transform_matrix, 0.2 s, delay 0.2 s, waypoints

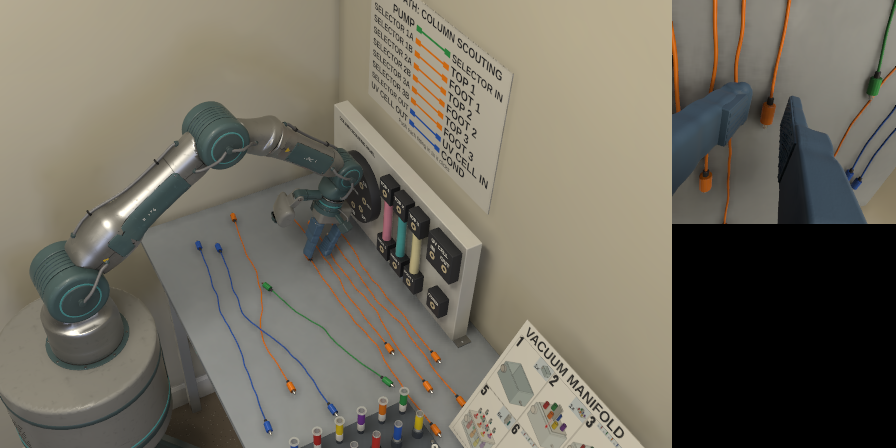R 601 -21 42, -33 8 -94, -92 21 34, 30. Base. Camera -201 -1169 1451, 44 58 -69, 79 -61 0
matrix: -0.222 -0.916 -0.334 0.601 -0.975 0.209 0.076 -0.021 0.000 0.342 -0.940 0.042; gripper: 0.030
base: 0.000 0.000 0.000

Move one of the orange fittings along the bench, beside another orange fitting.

matrix: -0.234 -0.915 -0.328 0.595 -0.972 0.223 0.073 -0.020 0.006 0.336 -0.942 0.019; gripper: 0.018
base: 0.000 0.001 0.000
